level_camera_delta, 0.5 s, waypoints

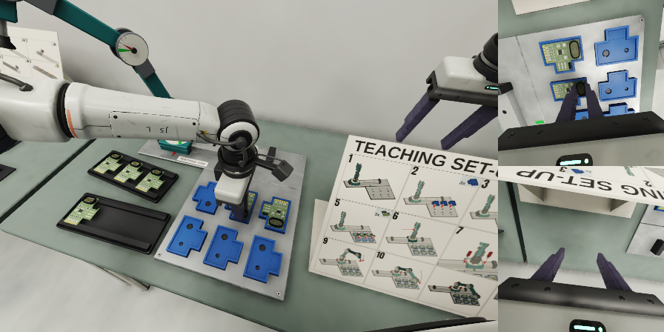R 373 304 345, 6 98 19, -96 0 28, 78. L -20 464 262, 0 100 0, -28 0 -96, 20. Base. Head -7 49. Camera 504, 0 75 66, 100 0 0

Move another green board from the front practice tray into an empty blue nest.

R500500500 L500499500500500500515 E500500
